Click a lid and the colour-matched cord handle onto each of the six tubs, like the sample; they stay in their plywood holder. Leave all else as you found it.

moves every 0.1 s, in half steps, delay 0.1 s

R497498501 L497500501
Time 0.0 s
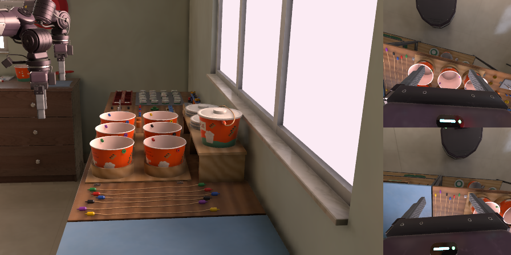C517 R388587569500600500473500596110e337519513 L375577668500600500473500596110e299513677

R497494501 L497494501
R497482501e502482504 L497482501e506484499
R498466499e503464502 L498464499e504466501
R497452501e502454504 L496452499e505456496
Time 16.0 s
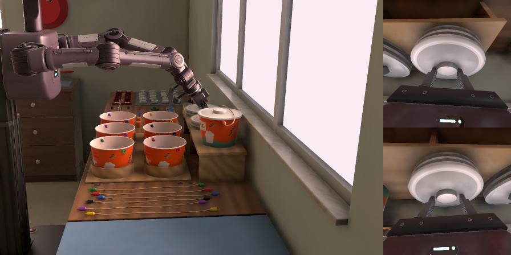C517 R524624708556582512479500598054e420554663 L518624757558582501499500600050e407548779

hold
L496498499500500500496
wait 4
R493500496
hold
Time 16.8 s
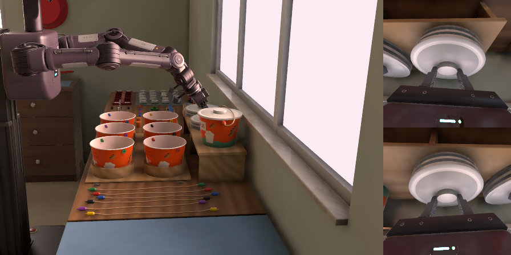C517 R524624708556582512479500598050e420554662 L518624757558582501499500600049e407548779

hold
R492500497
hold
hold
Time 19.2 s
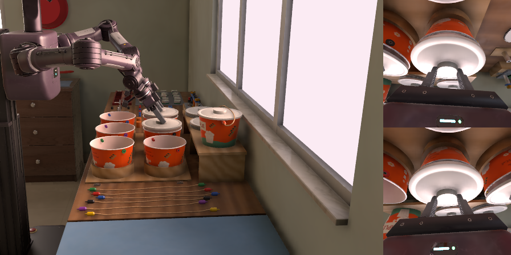C517 R472626696556582511480500598050e411547620 L467626745557582501498500600049e395539806

R502500501 L500500500
R502498504 L500500500
hold
hold
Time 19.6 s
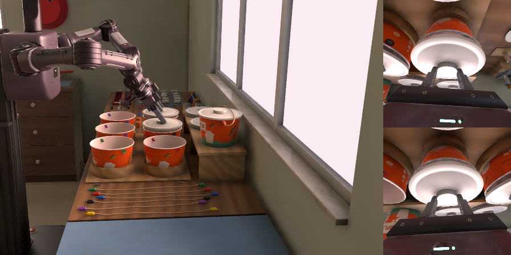C517 R473626696556582511480500598050e411548620 L467626745557582501498500600049e395539806

R498506499 L497506501501498498500e506498492
R498512496 L497512501
R497514498 L497514501
R498516499 L497516501
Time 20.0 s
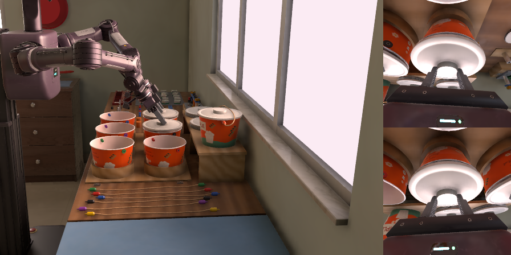C517 R473628696556582511480500598050e411548620 L467628745558582502498500600049e396539805

R497522498498500503500 L495520504501500503500
R493530493497500505500 L493528507503502507500
R491542489494500508500 L489540509503502509500e508530498
R488558485491500513500 L487556513506500513500e510544499
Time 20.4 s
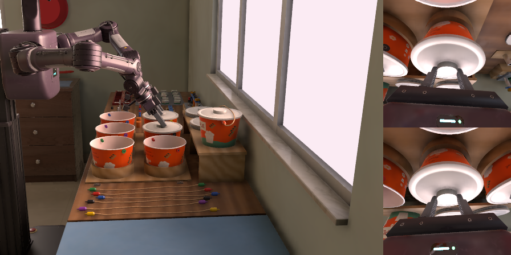C517 R473630696556582511480500598050e411550620 L467630746558582502498499600049e397541804

R487562484 L486558514504500515505
R488552485 L487550513
R494528491496500507500 L493526507503500507500
R497500498499500502500 L498500503502500501500
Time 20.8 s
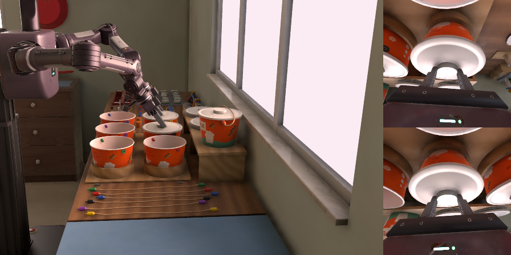C517 R473631696556582511480500598050e412550621 L467631746557582501498500600050e397545806

R498482499500500500500e499484502 L499482502501500498500
R499468502e499478504 L499468502
R494468501499500497500 L496468499
hold
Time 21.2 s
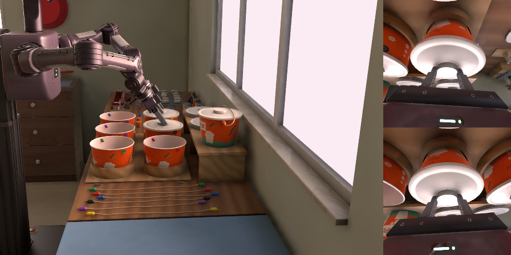C517 R473627696556582511480500598050e411548621 L468627746558582501498499600049e396543807

hold
hold
hold
hold
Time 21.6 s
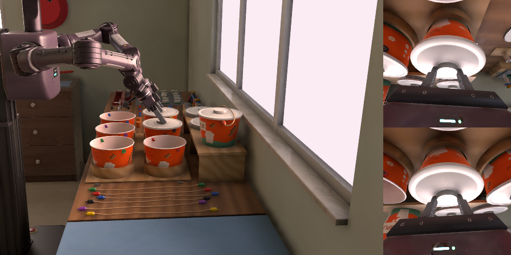C517 R473627696556582511480500598050e411547620 L467627746558582502498499600049e396543806

R497498501
hold
hold
hold
R497512501 L498512499
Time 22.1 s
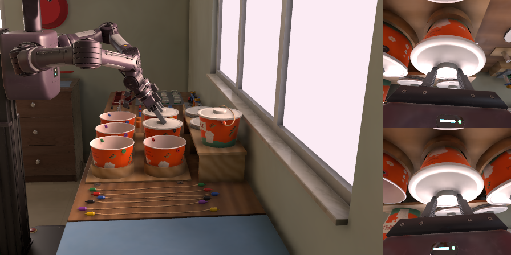C517 R473626696556582511480500598050e411547620 L467627746558582502498499600049e396542807

R497522501 L497524498498500499500
R497522501 L497522501
R497514501500500500518 L497512501500500500518
L497506501
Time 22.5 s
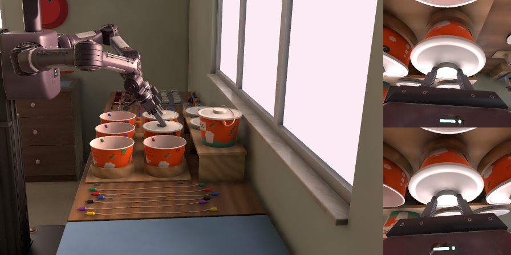C517 R473630696556582511480500598050e411549621 L467630745558581501498500600049e396545807

R499502502 Le504500493
R499502502 L497502501500500500500
hold
hold
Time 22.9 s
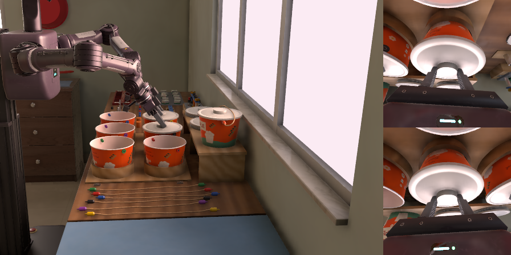C517 R473631696557582511481500598058e412550621 L467631745558581502498500600057e396544806

L497502501500500500500
hold
hold
R497484501 L497484501
R503464502 L503464502
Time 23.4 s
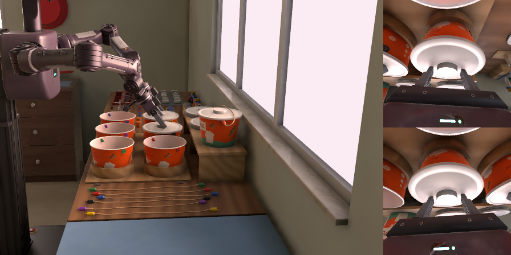C517 R473631696556582511480500598068e412550621 L467631746558581501498500600067e396545806

R529450510 L528450509
R556452521e513480535 L555454518e501482491
R582468528e522488553 L582468526499502502500e509488479
R599484532500498500500e524500564 L597484531
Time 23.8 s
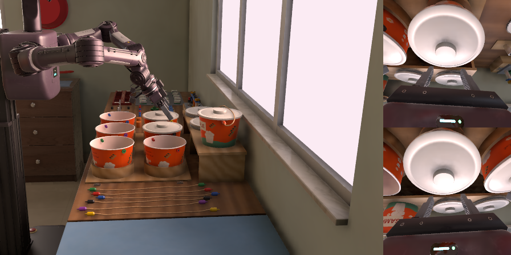C517 R482621699556582511480500598068e413546624 L476621748558581501498500600067e396541806

R604494531e524510572 L604494531499502502500
R603494525e523514580 L602496527
R599494521e519516587 L598494522
R593494516e514520594 L592494518
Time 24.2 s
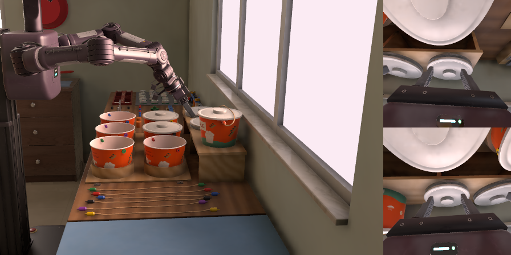C517 R505620705556582512479500598068e418547639 L500620755557582500499500600067e400542799

R572494512 L570496513
R546498507 L546498507
R521498502 L519498503
R504498498 L502498501
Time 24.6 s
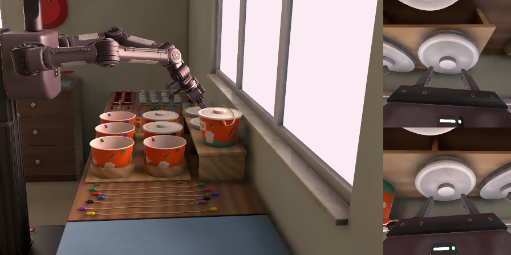C517 R520620708556582512479500598068e420550656 L514620757557582500499501600067e405547786

hold
hold
hold
hold
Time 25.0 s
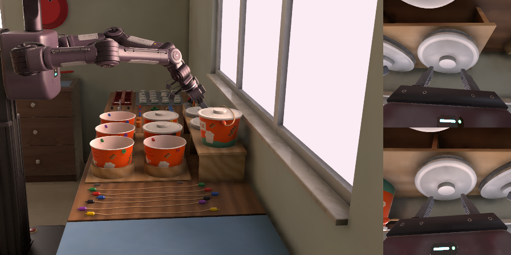C517 R520619708556582512479500598068e420551657 L514620757557582500499500600067e406547786

R494498498
R492498497
L494498498
hold
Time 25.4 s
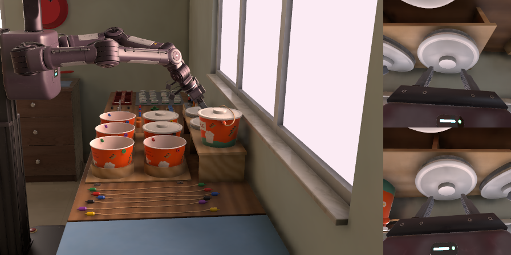C517 R520620707556582512480500598068e420551656 L514620757557582500499500600067e406547786

hold
hold
R504512501500498500500 L506510502502502501500
R512524503 L515522503
R513532502 L514530500
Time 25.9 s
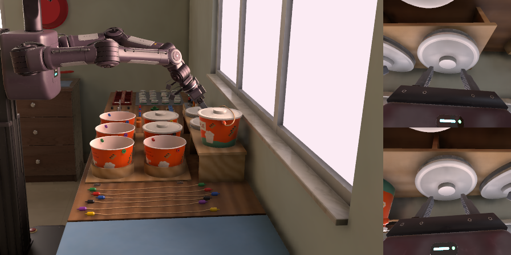C517 R521621708556582512479500598068e420551657 L515621757557582500500500600067e406548784

R507530500500500500477 L509528501501500498477
R500518500 L500518500
R496506499 L497506501
hold
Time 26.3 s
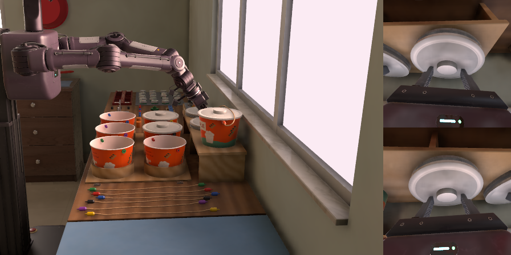C517 R524627708556582512479500598068e420556662 L518627758557582501500499600067e408553780

hold
hold
hold
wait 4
R492498497 L493498500
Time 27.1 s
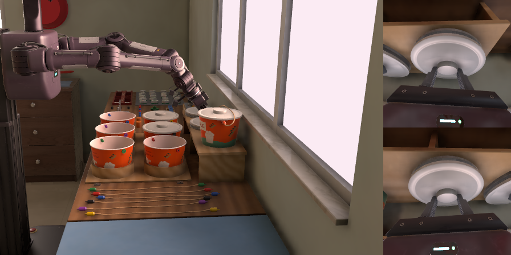C517 R524627708556582512479500598050e420556663 L518627757557582500500499600049e408553780

hold
R492498497
hold
hold
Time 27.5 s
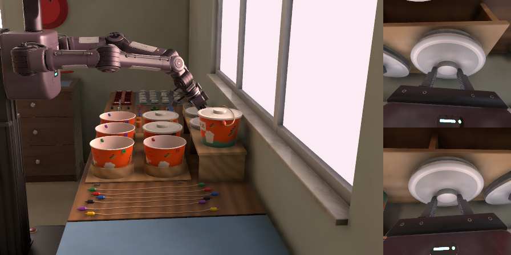C517 R523627708556582512479500598050e420556662 L518627757557582500500499600049e408553780

R493482496 L493482500
R487468494 L487468498499502502500
R462470482 L462468496497508501500
R435478471 L435478490498516499500
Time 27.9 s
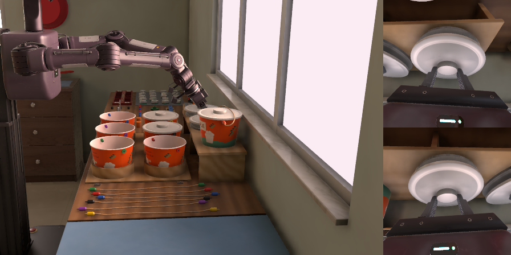C517 R522623708556582512479500598050e420554660 L516623757557582499502500600049e407551782

R420484461 L415484487500522500500e467470579
R415492455 L403492483500526500500e462472575
R420498447 L396498483500528500500e458482573
R432500440500502500500 L395498481499532502500e455488568
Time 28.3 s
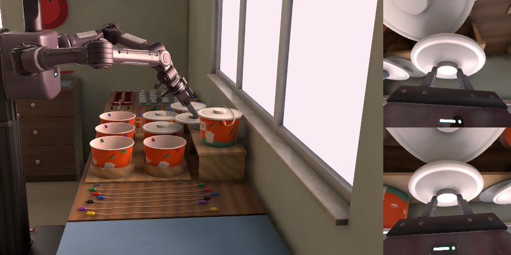C517 R505621698556582512479500598050e418549637 L497620754557582489519500598049e399543801

R446502437 L393500479499534502500e455494561
R457502435 L393502479500534500500e453496555
R464500431 L396502479502534501500
R467500430 L396500479501536503500
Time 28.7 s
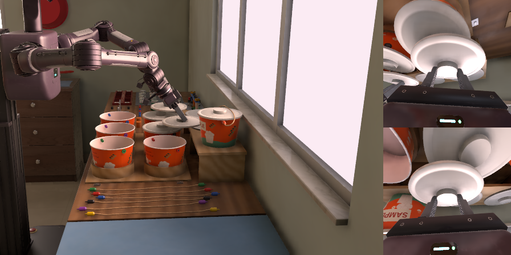C517 R493621682557582511480500598050e409549616 L471621749551582474546500589049e385541819

R469500431 L395500478499536502500
R469500431 L393502479500536500500e453500538
R469500431500502500500 L395500481500534500500
R470500430 L395500481499534502500
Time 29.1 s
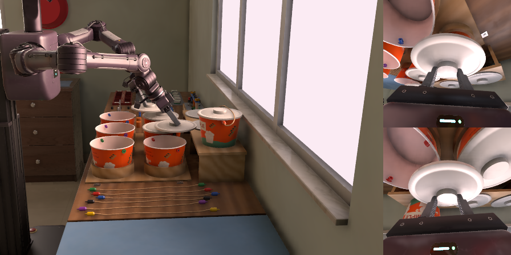C517 R487621669557582512480500598050e401550606 L451621745544582463565500576049e377541826

R472500431 L395502481499536502500
R471500432 L395502481500536500500e461510522
R471502435 L400502481500534500500e463504519
R473504439 L406504483500530500500
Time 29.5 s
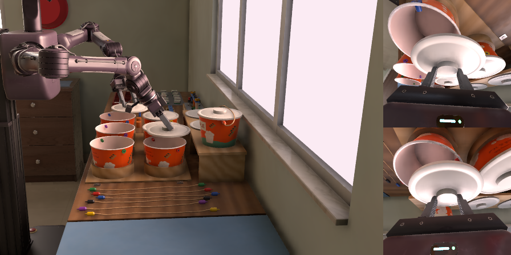C517 R481621654557582511480500598050e390552595 L428621741532582452583500556049e366544833

R480516458 L433516489500520500500
R489526481 L467528495499510502500
R496522495499502502500 L491522499499504502500
L499508502
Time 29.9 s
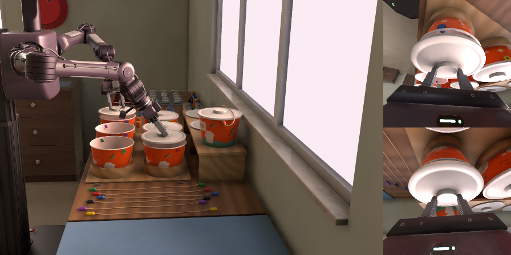C517 R477626646556582511481500598050e383555590 L416625738525582448590500544049e361547836

hold
R496496499
hold
hold
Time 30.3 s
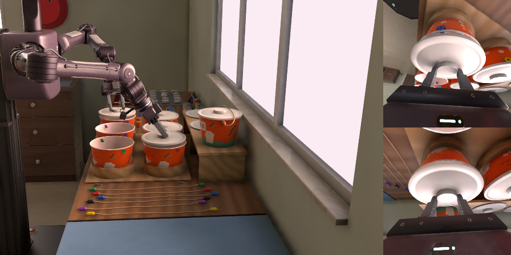C517 R477626646556582511481500598050e383554590 L416625739525582448590500544049e361547836

R501500503 L502500501
R502500504 L503500502
R502498504
hold
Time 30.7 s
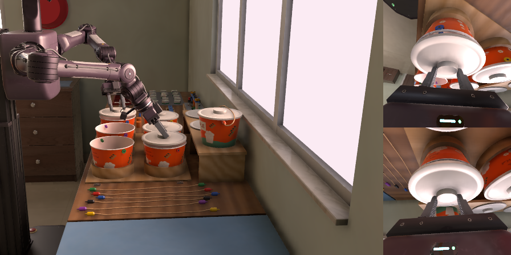C517 R478626646556582511481500598050e383554590 L417626739525582448590500544049e361547836

hold
hold
R498506499 L497506498501500498500
R501514498 L497516498
R500514500 L497518498
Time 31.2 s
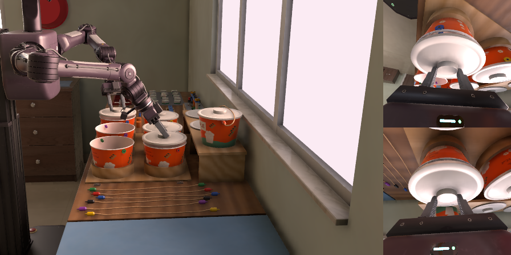C517 R478627646556582511481500598050e383555590 L417626739525582449590500544049e362547836

R499514502 L497514501
R494522498499500502500 L495516504502500501500
R490532493498500506500 L493522507504500505500
R483548489497500512500 L492526509504500508500
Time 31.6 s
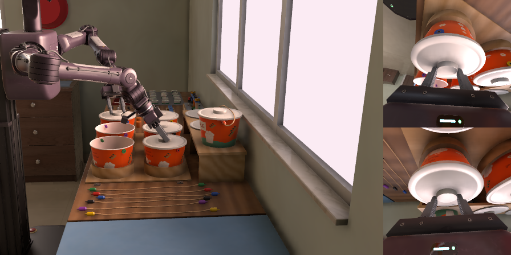C517 R478630646556582511481500598050e384556591 L416630738525582449590500544049e363548835

R477564484494500516500e516504513 L491536511507500512500e518516495
R477568484 L489538512
R478558486 L489532512
R488532492497500508500 L495514504505498503500
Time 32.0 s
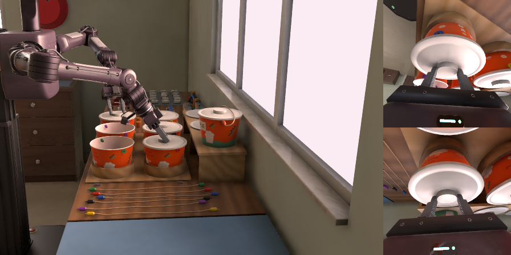C517 R478631646556582511481500598050e385555591 L416631739524582449590501544050e364550835

R497502498499500502500 L498496499501500498500
R500482500500500500500 L499480497
R500468500 L499468497
R496470502 L496474499499500497500
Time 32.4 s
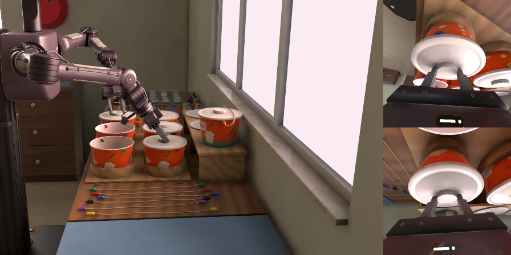C517 R479630646556582511481500598050e384556591 L417630738525582449590500544049e363550836

hold
hold
hold
hold
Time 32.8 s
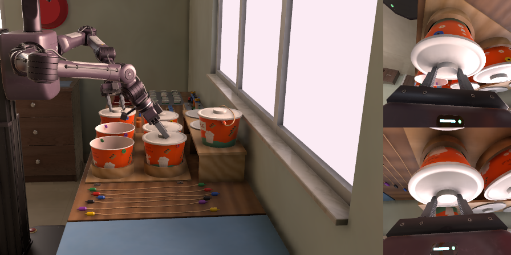C517 R478626646556582511481500598050e383555590 L416626738526582449590499544049e362549836

hold
L496498499
hold
hold
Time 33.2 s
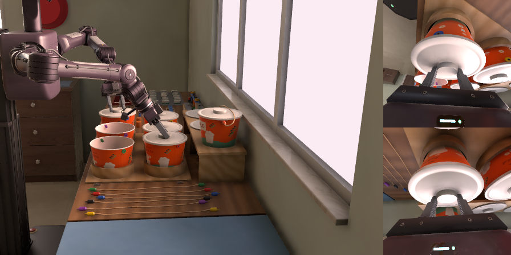C517 R478627646556582511481500598050e383555590 L417626738526582449590499544049e362549836

hold
R499510502 L501512503499500502500
R497522501 L501524503501500503500
R497522501 L499522502
